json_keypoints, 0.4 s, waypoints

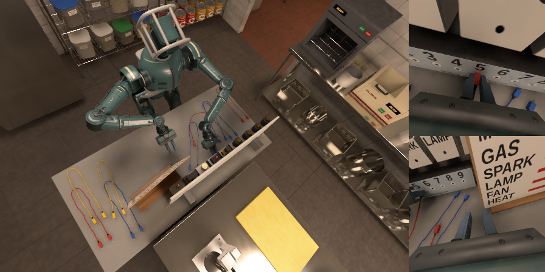R 477 -225 123, 74 0 -67, 1 -100 0, 24. L 635 -2 69, 72 0 -69, 0 -100 0, 13. Base. Camera 775 -495 1267, -21 38 -90, 61 77 19
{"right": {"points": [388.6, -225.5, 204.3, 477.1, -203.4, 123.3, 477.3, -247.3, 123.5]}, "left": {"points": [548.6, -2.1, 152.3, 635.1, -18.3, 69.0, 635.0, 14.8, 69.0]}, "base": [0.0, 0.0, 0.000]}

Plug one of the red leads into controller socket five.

{"right": {"points": [390.5, -225.5, 202.7, 478.8, -203.3, 121.5, 479.1, -247.3, 121.7]}, "left": {"points": [554.7, -0.8, 149.8, 642.4, -10.8, 67.8, 642.3, 9.4, 67.8]}, "base": [0.3, -0.1, 0.000]}
